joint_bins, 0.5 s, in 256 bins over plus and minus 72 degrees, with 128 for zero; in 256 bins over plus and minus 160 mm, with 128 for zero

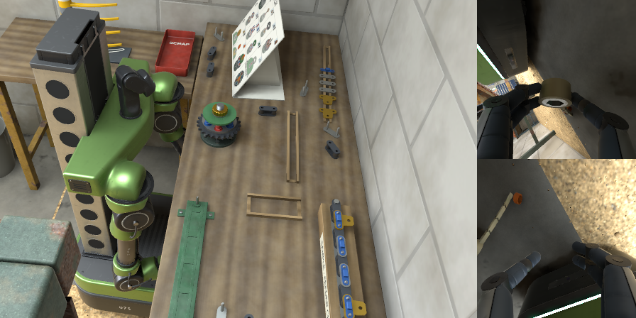R joints -26 -13 116 27 -73 137, 374 -29 193, 0 0 -100, -38 -92 0, 48, tips 0 -33 146, 12 32 146, -12 32 147. L joints 16 16 57 24 -79 -158, 464 201 89, -44 -72 -54, 58 23 -78, 40, tips 0 28 145, 12 -30 146, -12 -29 146. Torso joints 9. Base. Camera 416 -1056 1894, -2 69 -72, 99 12 8

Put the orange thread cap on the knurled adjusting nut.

129 131 125 130 127 125 101 128 128 128 128 128 128 128 128 128 136 116 171 111 106 141 51 128 128 128 128 128 128 128 128 128 128 128 128 128
